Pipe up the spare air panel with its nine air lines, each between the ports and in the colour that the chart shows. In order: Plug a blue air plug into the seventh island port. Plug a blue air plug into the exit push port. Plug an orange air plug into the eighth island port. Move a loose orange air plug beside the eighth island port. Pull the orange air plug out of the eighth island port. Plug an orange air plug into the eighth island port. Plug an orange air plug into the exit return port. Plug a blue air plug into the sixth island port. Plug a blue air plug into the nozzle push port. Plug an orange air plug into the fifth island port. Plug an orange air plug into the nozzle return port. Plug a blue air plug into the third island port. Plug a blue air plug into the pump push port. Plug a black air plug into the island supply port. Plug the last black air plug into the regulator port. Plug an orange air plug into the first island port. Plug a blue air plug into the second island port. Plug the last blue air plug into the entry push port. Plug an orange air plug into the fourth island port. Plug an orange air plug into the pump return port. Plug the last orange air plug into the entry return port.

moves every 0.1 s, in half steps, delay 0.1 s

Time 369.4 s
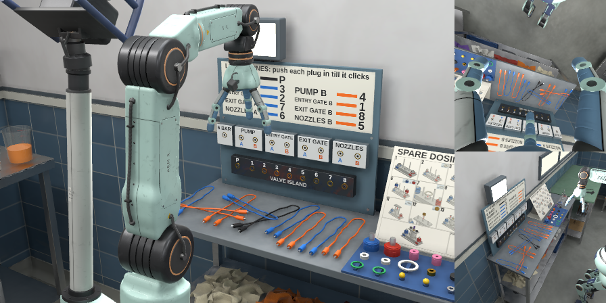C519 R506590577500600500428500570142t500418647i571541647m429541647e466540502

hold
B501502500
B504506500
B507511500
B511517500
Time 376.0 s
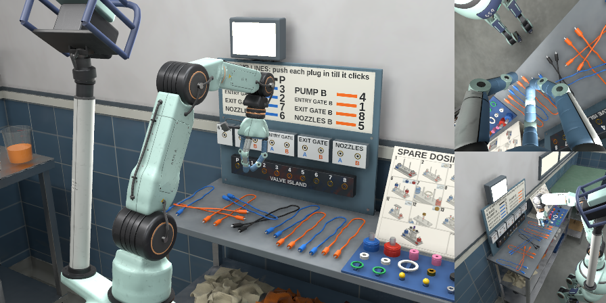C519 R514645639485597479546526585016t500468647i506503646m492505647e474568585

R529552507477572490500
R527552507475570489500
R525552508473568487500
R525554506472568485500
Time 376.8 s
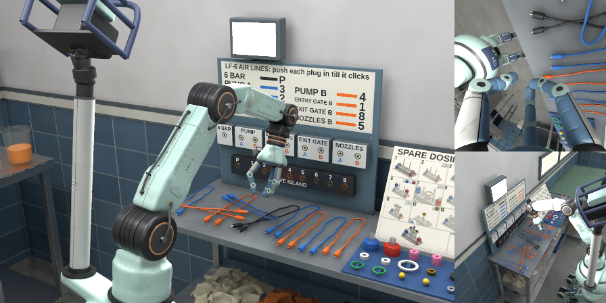C519 R525668642472589463596526490016t500468647i506503646m492505647e491587603

R521562508468562479500
R521570508468558477500
R517574504472548481500
R510578503478538484500
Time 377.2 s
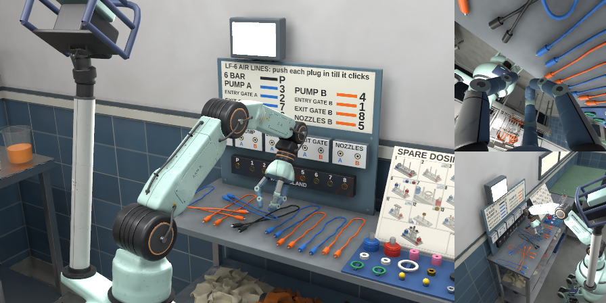C519 R529679643467584456586507449016t500468647i506503646m492505647e497597609

R504560502489520491500
R500538500498506496500
R500518500
hold
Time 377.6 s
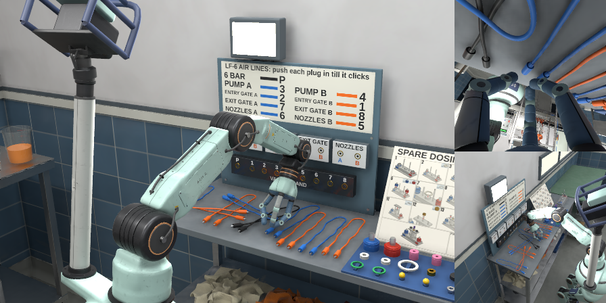C519 R530693643465581454575495434016t500468647i506503646m492505647e501607613

hold
hold
R500514502
R501526506500502500500
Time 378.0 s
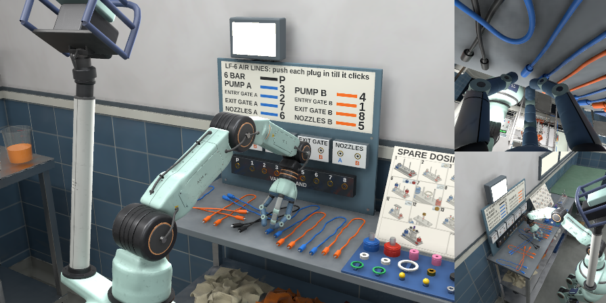C519 R530693643465582454575495434016t500468647i506503646m492505647e501607613

R501528506
R500522502
R498520500
R500526500500500498500
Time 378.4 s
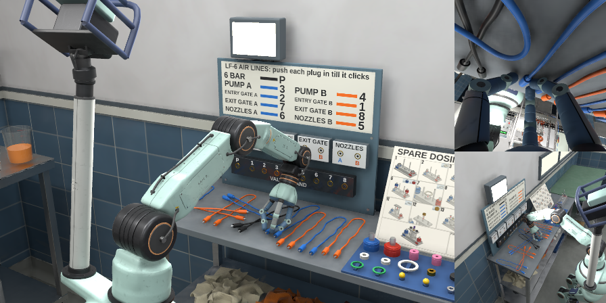C519 R530698644464582455575496434015t500469646i506503645m492505647e502610614

R500526498t500498501i499500500
Rt500496503
R502524498t500494503i500500501
Rt500493504i501500502
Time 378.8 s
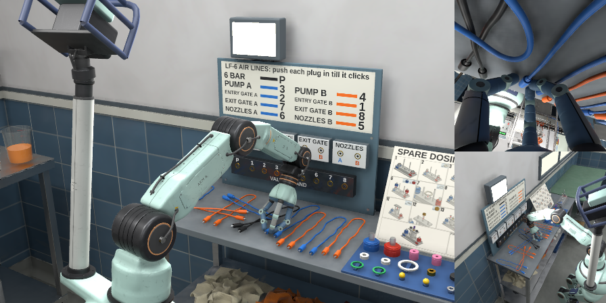C519 R530698645464582456575497434014t500470645i505503645m491505647e502610614

Rt500502501i499499501m505497499
R502520498i499499501
R502518498t500503501
R502516498
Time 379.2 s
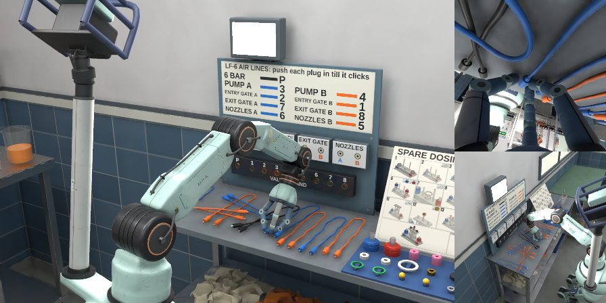C519 R530698645464582456575497434012t500471646i504502646m491503648e502610614

Rt500503501
Rt500504500
Rt500507498i491495494m514494492
Rt500522490i474485478m531484475
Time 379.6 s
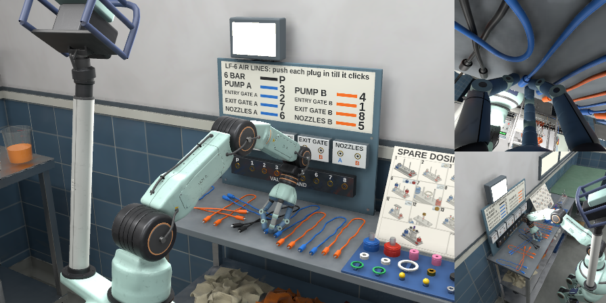C519 R530698645464582455575497434011t500472646i504501646m492502648e502610614

Rt500534481i463479458m541478455
Rt500534480i461480454m543479450
hold
hold
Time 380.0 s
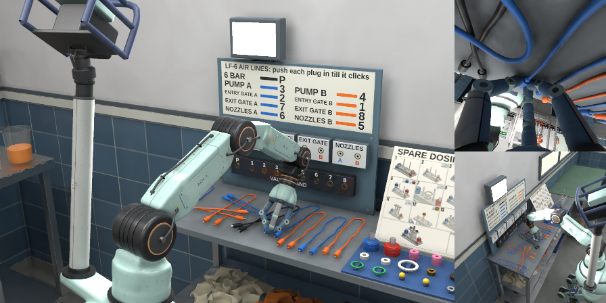C519 R530698645464582455575496434005t500477643i502500644m494499646e502610614

hold
R504506496
R504500496
R502500498t500531482
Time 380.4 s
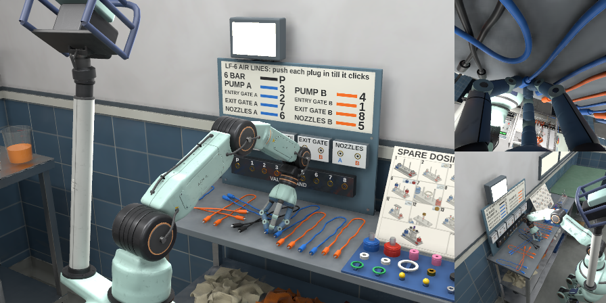C519 R530698644465582455575496434005t500477643i502500645m494499647e502610614

hold
Rt500526486i466481463m539482459
Rt500521491i470484472m534484469
R500500500t500503498i485492489m519493487
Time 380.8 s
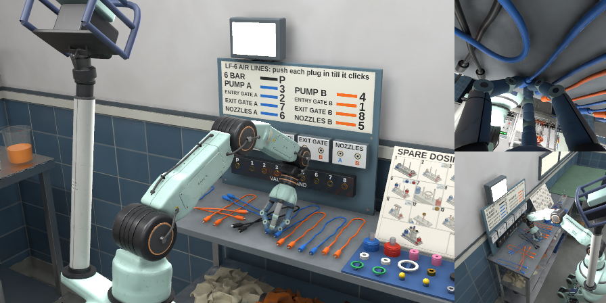C519 R530698644465582454574495434005t500477643i502500645m493500647e501610614

Rt500492500i503503501m500504500
Rt500490499
Rt500492498
Rt500498499
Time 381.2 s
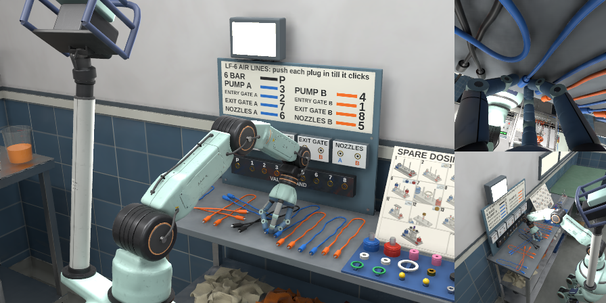C519 R530698644465582454574495434014t500468643i504502645m491503647e501610614

Rt500504501i502503501m502501499
Rt500506501i503504501
Ri504505502
Ri505505502
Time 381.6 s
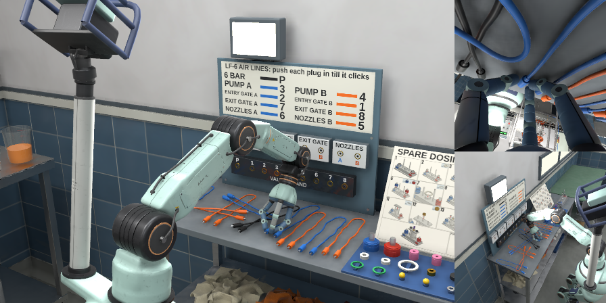C519 R530698644465582454574495434012t500472643i505503645m491504647e501610614

Ri505504503
Ri506503503
Ri506502504
Ri506501504
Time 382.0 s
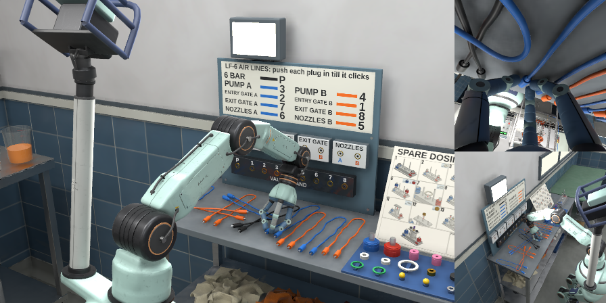C519 R530698644465582454574495434013t500473643i505504645m491504647e501610614

Ri506500505
Ri506499504
Ri506499504
Ri507499502
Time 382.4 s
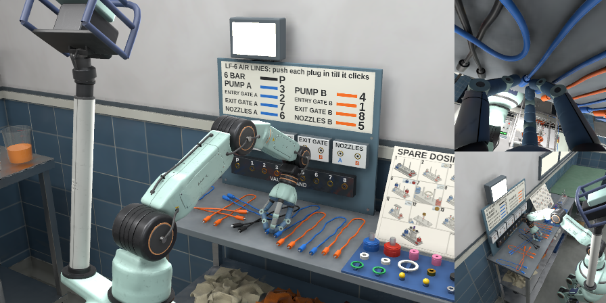C519 R530698644465582454574494433012t500473643i505503647m491504647e501610614

R500506500i507499501
R502508504i508499500
R505510506i508500499
R503512506i510501500
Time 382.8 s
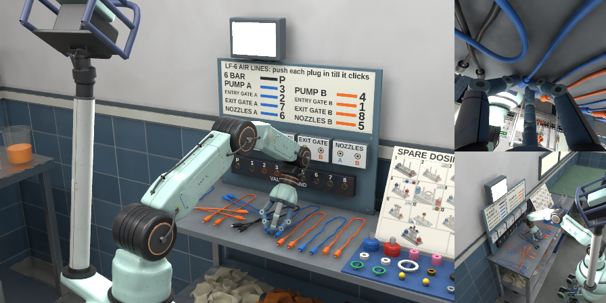C519 R531698645465582454574494434011t500473643i504502644m491504647e502610614

R502514502t500501501i510502503
Rt500501501i510503505
Rt500502502i506501506
Ri502500505
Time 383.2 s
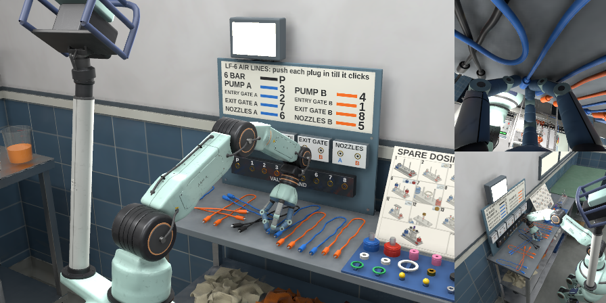C519 R531698645465582455575495434011t500475643i505503642m492504647e502611614

R502514500i500498503
Rt500501500i500499503
hold
hold
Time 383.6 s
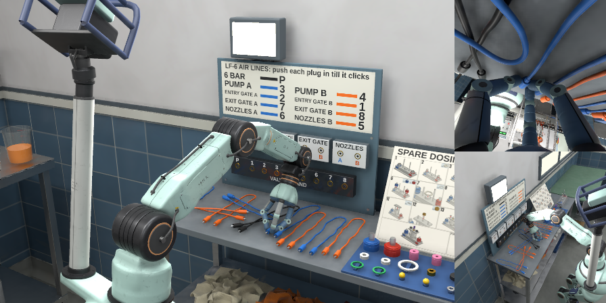C519 R531698645465582455575496434010t500475644i503502645m490504648e502612614

Rt500494503i503501501m506498499
Rt500504500i490494493m517492490
Rt500517493i476486478m531484475
Rt500529485i465479460m540478456
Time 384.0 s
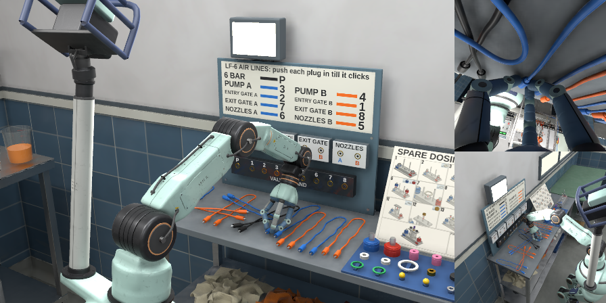C519 R531698645464582455575496434007t500476643i502500645m492502647e502612614

Rt500532482i463480455m541479452
Ri463480457m541481454
hold
Rt500530483
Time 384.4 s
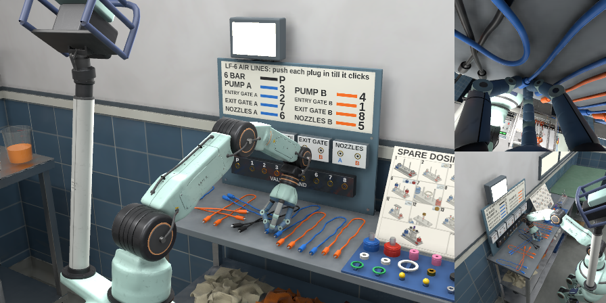C519 R530698645464582455575496434005t500477643i501500644m492500646e502612614

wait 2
R502490500500500498500
R500464500502496500500
R498438500515482505500t500527485i466480461m540481457
R498428502527464509500t500522489i470483469m535484466
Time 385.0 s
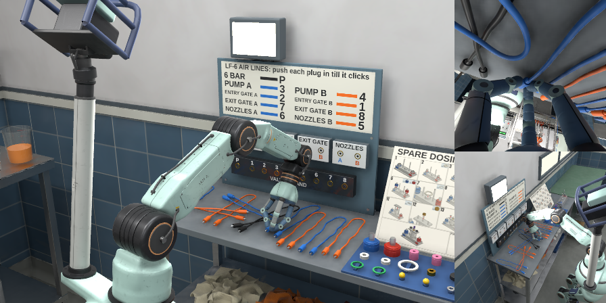C519 R531694645465583456577498436004t500478643i501501644m492500646e500606612

R500432502535450510500t500519491i472484474m533485471
R503438506539442512500t500521490i471483471m535484468
R509448507539438510500t500525486i468482465m538483462
R517454510537436508500t500529483i465480459m540481456
